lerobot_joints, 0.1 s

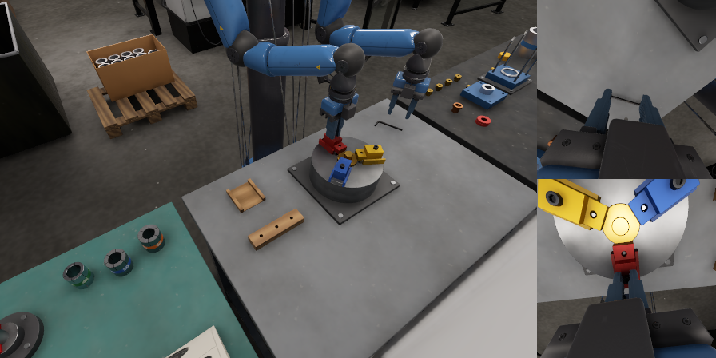R joints -48 16 90 0 -106 20, 383 119 140, 0 0 -100, 47 -88 0, 12. L joints 36 -13 119 0 -106 -72, 299 375 118, 0 0 -100, -59 -81 0, 46. Torso joints 845. Base. Camera 1010 -177 715, -64 10 -76, 17 99 -1
{"right_j1.pos": -47.8, "right_j2.pos": 16.0, "right_j3.pos": 90.1, "right_j4.pos": 0.0, "right_j5.pos": -106.1, "right_j6.pos": 19.9, "right_grip.pos": 13, "left_j1.pos": 36.1, "left_j2.pos": -12.9, "left_j3.pos": 119.4, "left_j4.pos": 0.0, "left_j5.pos": -106.3, "left_j6.pos": -72.2, "left_grip.pos": 49, "t1.pos": 845.0, "forward.pos": 0.0, "left.pos": 0.0, "turn_left.pos": 0.0}

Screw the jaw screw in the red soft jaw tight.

{"right_j1.pos": -47.9, "right_j2.pos": 15.9, "right_j3.pos": 90.3, "right_j4.pos": 0.0, "right_j5.pos": -106.2, "right_j6.pos": 46.9, "right_grip.pos": 0, "left_j1.pos": 36.1, "left_j2.pos": -13.0, "left_j3.pos": 119.5, "left_j4.pos": 0.1, "left_j5.pos": -106.3, "left_j6.pos": -72.3, "left_grip.pos": 49, "t1.pos": 845.1, "forward.pos": -0.1, "left.pos": 0.0, "turn_left.pos": 0.0}
